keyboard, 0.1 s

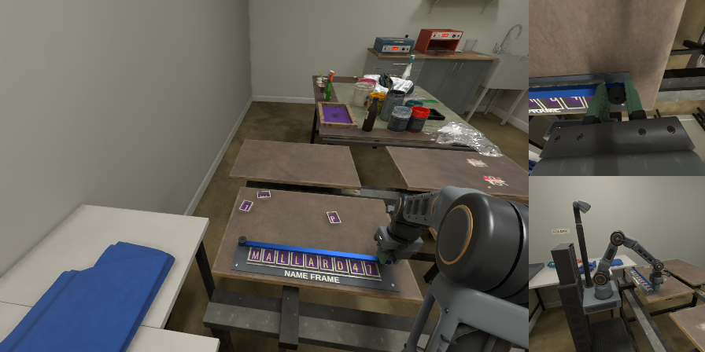R 360 584 376, 0 100 0, 100 0 -2, 26. Base. Head 9 37. Camera 628, 0 61 79, 100 0 0

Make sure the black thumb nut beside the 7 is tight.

> x26
